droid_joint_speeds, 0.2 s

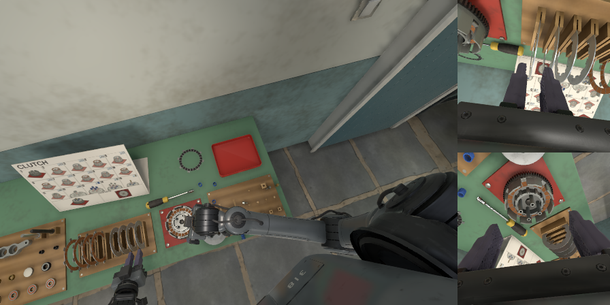R joints -9 7 -43 107 -7 -76 7, 306 45 981, 21 26 -94, -70 71 5, 94. L joints -27 36 -15 97 -11 -14 25, 367 288 902, 66 -27 -70, 38 92 0, 22. Torso joints 667. Base. Head -39 69. Camera 203 -35 1774, 28 -23 -93, -64 -77 0

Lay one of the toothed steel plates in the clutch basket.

[0.00, 0.00, 0.00, 0.00, 0.00, 0.00, 0.00, 0.00, 0.14, -0.07, -0.06, -0.15, -0.02, 0.02, -0.04, 0.76, 0.000, 0.000, 0.000, 0.00, 0.00, 0.00]
